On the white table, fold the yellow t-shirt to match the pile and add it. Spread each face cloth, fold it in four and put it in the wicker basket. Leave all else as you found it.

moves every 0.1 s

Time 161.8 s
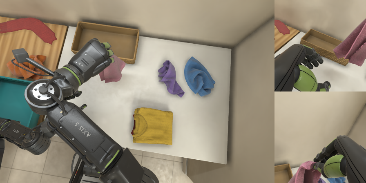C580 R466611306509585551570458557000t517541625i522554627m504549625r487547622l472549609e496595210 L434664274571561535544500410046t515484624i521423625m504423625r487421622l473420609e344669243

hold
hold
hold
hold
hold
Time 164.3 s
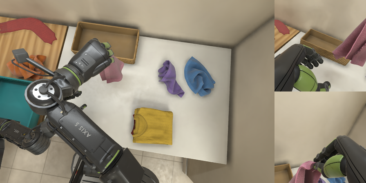C580 R466611306509585551570458557000t517541625i522554627m504549625r487547622l472549609e496595210 L434664274571561535544500410046t515484624i521423625m504423625r487421622l473420609e344669243

hold
hold
hold
hold
hold
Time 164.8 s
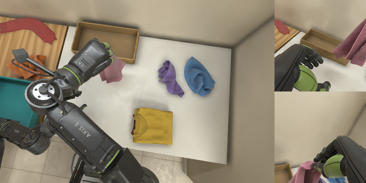C580 R466611306509585551570458557000t517541625i522554627m504549625r487547622l472549609e496595210 L434664274571561535544500410046t515484624i521423625m504423625r487421622l473420609e344669243

hold
hold
hold
hold
hold
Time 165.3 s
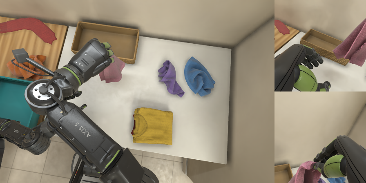C580 R466611306509585551570458557000t517541625i522554627m504549625r487547622l472549609e496595210 L434664274571561535544500410046t515484624i521423625m504423625r487421622l473420609e344669243

hold
hold
hold
hold
hold
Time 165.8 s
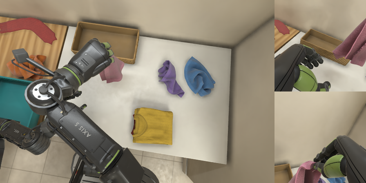C580 R466611306509585551570458557000t517541625i522554627m504549625r487547622l472549609e496595210 L434664274571561535544500410046t515484624i521423625m504423625r487421622l473420609e344669243

hold
hold
hold
L501498503500501500500
L501498508500502500500e496497500
L502497514501503499500e493496500
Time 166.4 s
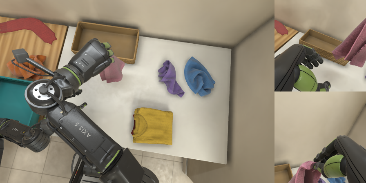C580 R466611306509585551570458557000t517541625i522554627m504549625r487547622l472549609e496595210 L435664276571561534543500410046t515484624i521423625m504423625r487421622l473420609e343668243

L504497518501504498500
L505497520501505498500
L506497519501505498500
L507498517501504498500
L508498515501503497500
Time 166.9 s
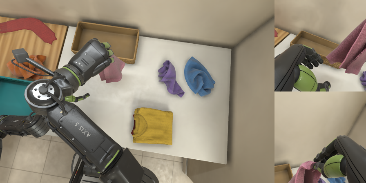C580 R466611306509585551570458557000t517541625i522554627m504549625r487547622l472549609e496595210 L438662287576558528535500406046t515484624i521423625m504423625r487421622l473420609e341668242

L510497514501503497500
L512497513501504498500
L516498512501504498500e509498503
L518498510501503497500e511498503
L515498507501502497500
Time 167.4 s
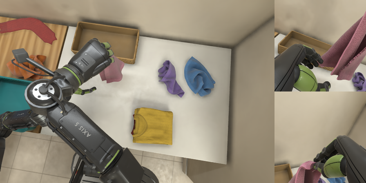C580 R466611306509585551570458557000t517541625i522554627m504549625r487547622l472549609e496595210 L445662293580554524529500404046t515484624i521423625m504423625r487421622l473420609e346668244

L510498504
L505499501
L501499499
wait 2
L500499499
Lt500498500i500502500m500502500r500503500l500504500
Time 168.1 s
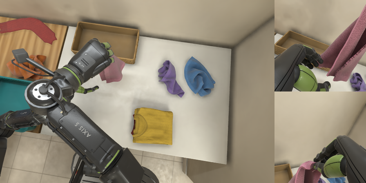C580 R466611306509585551570458557000t517541625i522554627m504549625r487547622l472549609e496595210 L448662295581553524528500404046t515484624i521423625m504423625r487421622l473420609e348668244

L503499500t500496500i500505500m500505500r500506500l500506500
L506499501t500496500l500506500
L509499501t500496500i500504500m500505500r500506500l500506500
L510499501t500497500i500504500m500505500r500506500l500506500
L509500501t500497500i500504500m500505500r500506500l500505500
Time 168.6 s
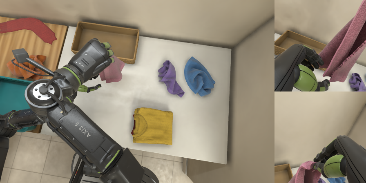C580 R466611306509585551570458557000t517541625i522554627m504549625r487547622l472549609e496595210 L452662296581553524528500404034t515479624i521429625m504430625r487430622l473429609e351668244

L509500501t500497500i500504500m500505500r500506500l500505500
L509499501t500497500i500504500m500505500r500506500l500505500
L509499501t500497500i500504500m500505500r500506500l500504500
L506499501t499496500i500504500m500505500r500506500l500504500
Li500504500m500505500r500506499l500504500
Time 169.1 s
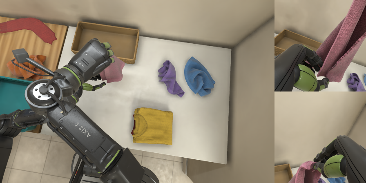C580 R466611306509585551570458557000t517541625i522554627m504549625r487547622l472549609e496595210 L456662297581553524528500404023t515474624i521435625m504438625r487439622l473436609e356668245

Lt500496500i500504500m500505500r500506499l500504500
Lt500496500i500505500m500505500r500506500l500504500
Lt500496500i500505500m500505500r500505500l500504500
Lt500496500i500505500m500505500r500505500l500504500
Lt500496500i500505500m500505500r500505500l500504500
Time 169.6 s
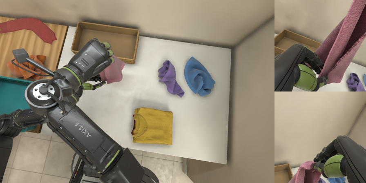C580 R466611306509585551570458557000t517541625i522554627m504549625r487547622l472549609e496595210 L456662297581553524528500404010t515469624i521442625m504446625r487448622l473443609e356668245

Lt500495500i500505500m500505500r500505500l500504500
Lt500495500i500505500m500505500l500504500
Lt500495500i500505500m500505500l500504500
Lt500494500i500506499l500504500
Lt500493499i500507498l500503500
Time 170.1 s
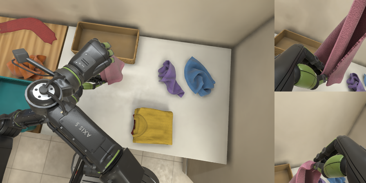C580 R466611306509585551570458557000t517541625i522554627m504549625r487547622l472549609e496595210 L456662297581553524528500404002t515466625i521448626m504451627r487453622l473449609e356668245

Lt501483495i499510497m501506497
Lt504465484i498519491m501512493
Lt508451470i496528485m502517490
Lt508449467i497529484m501517489
hold
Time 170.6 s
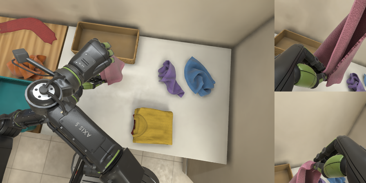C580 R466611306509585551570458557000t517541625i522554627m504549625r487547622l472549609e496595210 L456662297581553524528500404000t515463625i521449626m504451627r487453622l473451609e356668245

Lt508452468
Lm502515491
Lt507451468i496531483
hold
hold
R500500499500499500500 L498499500500501500500
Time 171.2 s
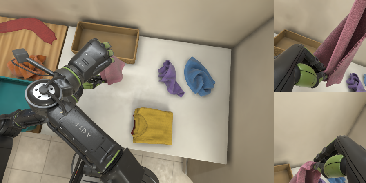C580 R466611306509585551570458557000t517541625i522554627m504549625r487547622l472549609e496595210 L456662297581553524528500404000t516462625i522449626m504453626r487453622l473451609e356668245

R500501500500498501500 L495498500500502501500
R500503501499497501500 L492498502500503501500
R500504501498495502500 L489498503500504501500
R500506501497494502500e507503499 L486498504500504502500
R500508502497493502500e508504499 L484496504499505503500
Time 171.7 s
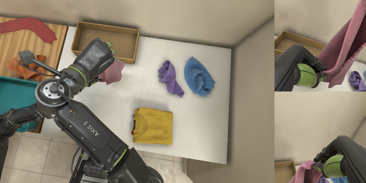C580 R466614307503587549566462564000t517541625i522554627m504549625r487547622l472549609e499597210 L451662299581555518522500402000t516462625i522449626m504453626r487453622l473451609e351667245

R500509502497492503500 L482495506499506503500
R501510502496491503500 L481495507500507503500e481489500
R501510503496490503500 L481495508500508504500
R501511503496490503500 L481494508499507504500
R501511503496491502500 L481494508499507504500
